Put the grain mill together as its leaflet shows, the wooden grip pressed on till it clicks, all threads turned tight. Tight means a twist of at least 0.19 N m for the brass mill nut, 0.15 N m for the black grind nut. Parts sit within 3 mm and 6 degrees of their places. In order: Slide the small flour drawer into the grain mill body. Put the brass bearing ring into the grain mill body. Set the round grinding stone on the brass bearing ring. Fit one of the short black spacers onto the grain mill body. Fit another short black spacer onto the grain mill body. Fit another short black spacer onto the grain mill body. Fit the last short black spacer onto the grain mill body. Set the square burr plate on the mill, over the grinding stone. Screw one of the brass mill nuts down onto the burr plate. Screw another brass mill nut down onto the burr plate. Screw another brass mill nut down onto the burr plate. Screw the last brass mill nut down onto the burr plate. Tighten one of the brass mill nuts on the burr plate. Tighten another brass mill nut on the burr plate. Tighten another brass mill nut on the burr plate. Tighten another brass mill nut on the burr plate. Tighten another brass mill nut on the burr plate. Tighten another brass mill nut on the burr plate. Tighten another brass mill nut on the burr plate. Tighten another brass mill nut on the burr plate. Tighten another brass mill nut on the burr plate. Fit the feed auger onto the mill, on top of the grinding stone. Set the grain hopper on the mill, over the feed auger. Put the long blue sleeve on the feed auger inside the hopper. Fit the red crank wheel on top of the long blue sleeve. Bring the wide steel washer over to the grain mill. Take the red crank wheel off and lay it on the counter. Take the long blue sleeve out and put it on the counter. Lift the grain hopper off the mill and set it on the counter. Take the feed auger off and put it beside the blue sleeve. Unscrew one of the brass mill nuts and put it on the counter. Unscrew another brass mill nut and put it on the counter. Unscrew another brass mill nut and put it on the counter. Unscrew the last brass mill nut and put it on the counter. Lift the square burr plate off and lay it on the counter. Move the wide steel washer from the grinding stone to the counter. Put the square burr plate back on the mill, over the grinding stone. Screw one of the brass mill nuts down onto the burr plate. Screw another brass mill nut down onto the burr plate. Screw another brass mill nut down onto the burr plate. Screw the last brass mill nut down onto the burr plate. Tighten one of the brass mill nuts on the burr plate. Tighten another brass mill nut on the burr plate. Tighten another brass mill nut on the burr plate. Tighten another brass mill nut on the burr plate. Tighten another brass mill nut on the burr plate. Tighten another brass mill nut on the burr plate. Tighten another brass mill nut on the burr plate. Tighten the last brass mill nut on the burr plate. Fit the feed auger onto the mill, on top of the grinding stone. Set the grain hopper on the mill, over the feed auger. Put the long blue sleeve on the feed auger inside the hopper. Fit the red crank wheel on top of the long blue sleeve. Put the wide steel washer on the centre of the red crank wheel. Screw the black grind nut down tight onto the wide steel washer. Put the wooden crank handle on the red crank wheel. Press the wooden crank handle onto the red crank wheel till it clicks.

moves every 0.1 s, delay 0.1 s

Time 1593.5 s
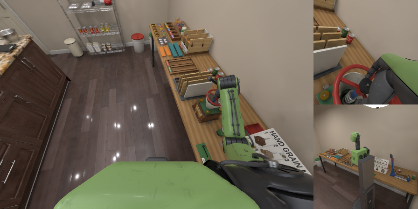C558 R603639355500600500580500560031t515517624i516583626m507543575r490540566e586618270 E500558

Ri499495499
Ri500494499
Ri501493499
Ri501492500
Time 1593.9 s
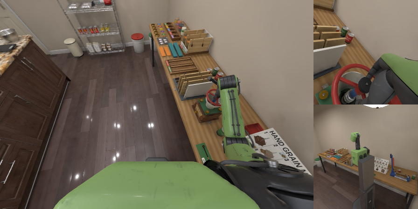C558 R603640354500600500580500560031t515517624i513582625m507543575r490540566e587618269 E500558

R500499493500503500500i501492500
R502499486500506500500i501492500
R498500481500505500500i501490500
R493500481
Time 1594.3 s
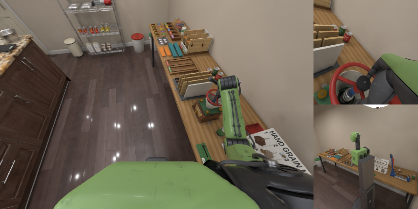C558 R604640352500600500582500557030t515517624i514581625m507543575r490540566e588618268 E500558

R486499486500498500500i502490499
R482499492500495500500i502492499
R481500502500492500500
R484501509500491500500i500501500
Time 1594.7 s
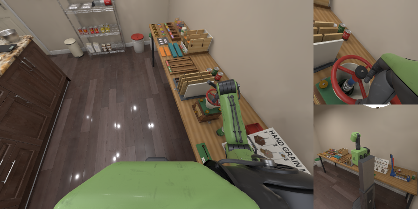C558 R600639346500600500581500558025t515517624i516571625m507543575r490540566e588620264 E500558

R490500515500491500500i499505501
R496500517500494500500i499506501
R504500518i499507501
R510501516500500500500i499508500
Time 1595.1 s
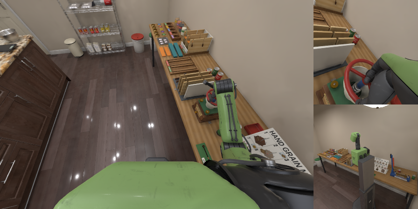C558 R595639351500600500574500567025t515517624i515571625m507543575r490540566e584621267 E500558

R516501510500504500500i499510500
R520501503500507500500i499511500
R521501494500509500500i498514501
R521501485499510500500i497517502
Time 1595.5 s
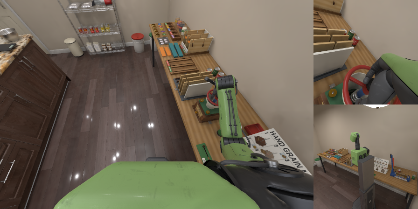C558 R600639356500600501576500565023t515517624i518567624m507543575r490540566e586619270 E500558

R519502477499510500500i496520502
R516502472499509499500i493522501
R511503469498505499500i491522500
R507504470497502500500i487518499
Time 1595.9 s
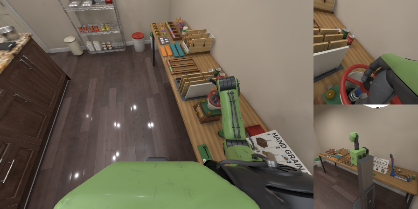C558 R602638351500600503582499558026t516517624i524574626m507543575r490540566e590619265 E500558

R503503477497499500500i482510498
R499503486498497500500i476502498
R499502497498496500500i474493498
R500501504498496500500i475486498
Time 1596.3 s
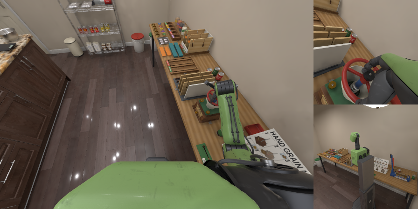C558 R595639349500600502576499565038t515517624i527597625m507543575r490540566e586621263 E500558

R504501508498498500500i481481498
R510500508i488478499
R517500506499505500500t499500500i494481499
R520499505500507500500i494487498
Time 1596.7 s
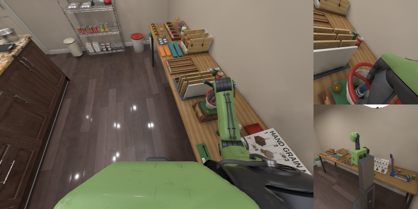C558 R595639355500600500572500569029t516517624i513579625m507543575r490540566e584620269 E500558

R521500498500509500500i494493498
R522500491499510500500i493500499
R523500491499509500500i492506500
R525500493499507499500i491511501
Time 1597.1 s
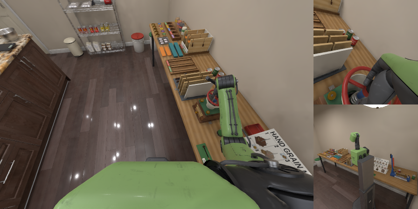C558 R601639356499600501578500563021t515517624i515563623m507543574r490540566e587618269 E500558

R523499492i490518502
R520499489i488525503
Ri487532503
Ri486536502
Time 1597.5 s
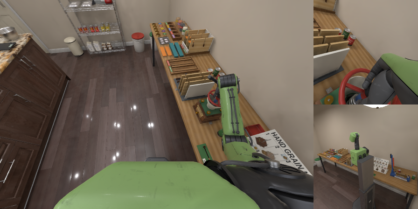C558 R604639357500600501580499560017t515517624i517554621m507543574r490540566e589617270 E500558

Ri486540501
Ri485544500
R519499488i485548498
R520495489i485549498
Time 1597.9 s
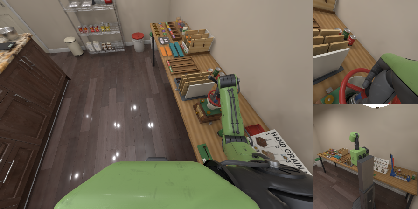C558 R604639357500600501580500560018t515517624i516557622m507543575r490540566e589617270 E500558

R521492490i486549497
R521488490499504499500
R513493492i497506498
R500494500500500500500i503477504
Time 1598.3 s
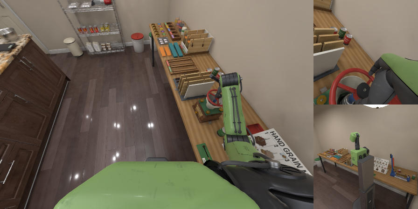C558 R606637356500600500581500558042t515517624i510604622m507543575r490540566e588616272 E500558

Ri504474504
R493498504i503483501
R499500500
R504505498
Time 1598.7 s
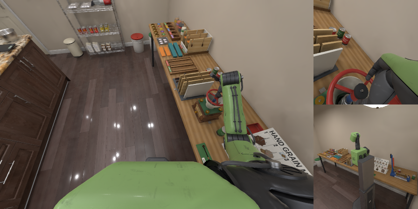C558 R606635356501600500581500558030t515517624i514579625m507543575r490540566e589616272 E500558

R504509498i501499500
R501509499
R498508500
hold
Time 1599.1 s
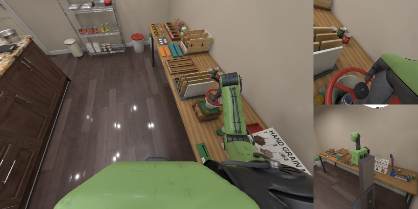C558 R605638356500600500581500558028t515517624i515577625m507543575r490540566e587616272 E500558

R501502499
hold
hold
Rt501505500i500496500
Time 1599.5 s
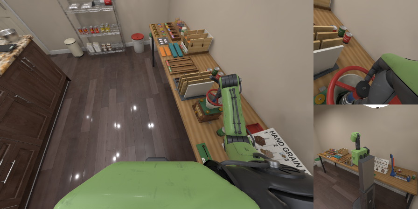C558 R606640356500600500581500558028t515517624i515577625m507543575r490540566e587617271 E500558

hold
Rt500505500i499496500
Rt500504500i500496500
Rt500504500i500496500
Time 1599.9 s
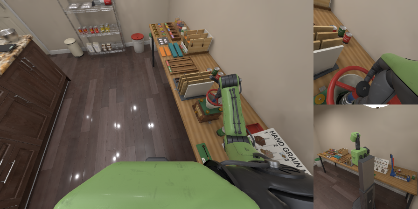C558 R606640356500600500581500558021t515522624i515573625m507543575r490540566e588617271 E500558

Rt500504500i500495500
Rt500504500i500498500
Rt500504499i500497499m500500499
Rt501508498i501492498m500500497r500501498
Rt501512497i502487497r500500497
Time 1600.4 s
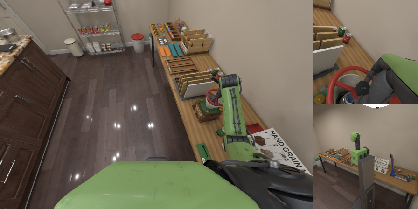C558 R606640356500600500581500558017t515525624i515570625m507543573r490540565e588617271 E500558

Rm500500497r500500497
Rt501513497m500500497r500500497
Ri501488497m500500497r500500497
Rm500500497r500500497
Rm500500497r500501497
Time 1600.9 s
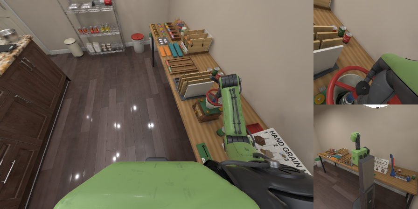C558 R606640356500600500581500558016t515526624i515569625m507543569r490540561e588617271 E500558

hold
Rm500500497r500501498
hold
Rm500500497r500501498
